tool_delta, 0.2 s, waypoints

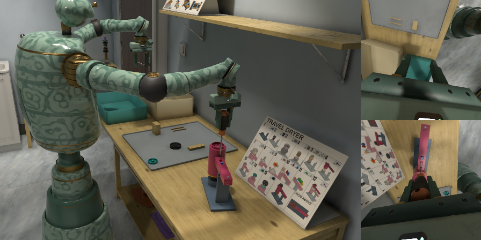R 178 482 1151, 0 100 0, -91 0 -42, 33. L -199 402 1759, 0 100 -1, -89 0 -46, 50. Base. Camera 792, 1 38 93, 100 -3 0

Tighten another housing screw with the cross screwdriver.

R499501498499500500490 L500499500 B500500500
